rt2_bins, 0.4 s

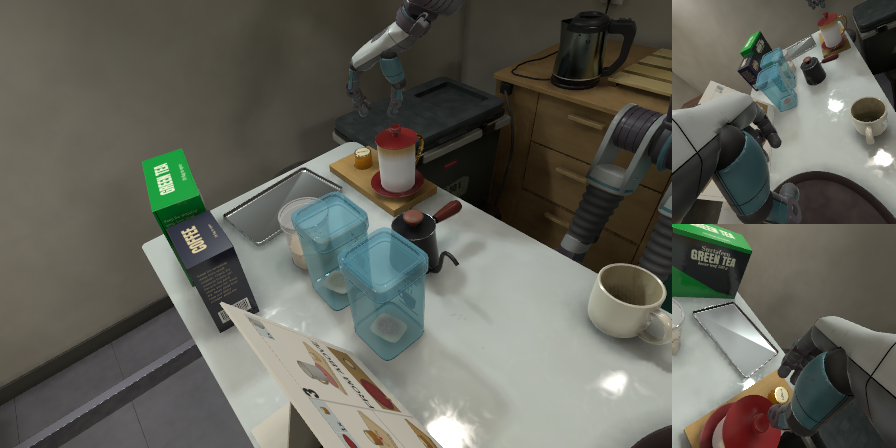R 489 -367 215, -1 -1 -100, 47 -88 0, 40, tips 21 27 153, 30 88 154, 6 88 154. L 611 350 265, 0 1 -100, -34 94 1, 35, tips 23 -20 140, 23 -96 141, 8 -54 93. Base. Camera 1008 289 618, -38 -67 -65, -80 58 -14

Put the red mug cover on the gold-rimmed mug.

0 148 65 154 128 128 126 169 128 128 128 128 128 128 128 128 128 128 128 128 128 128 128 180 128 128 128 128 128 128 128 128 128 128 128 128
